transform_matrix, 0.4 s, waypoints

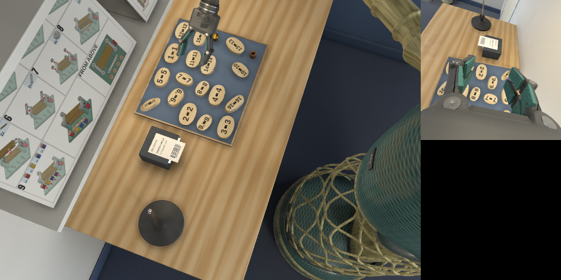R 785 -217 273, 11 73 -68, 99 -15 1, 71. Base. Camera 527 401 1369, 10 -31 -95, -95 -30 0
matrix: 0.092 0.989 0.114 0.785 0.671 -0.146 0.727 -0.217 0.736 0.009 -0.677 0.273; gripper: 0.071
base: 0.000 0.000 0.000

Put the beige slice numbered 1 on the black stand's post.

matrix: 0.051 0.996 0.071 0.900 0.700 -0.086 0.709 -0.312 0.713 0.013 -0.701 0.203
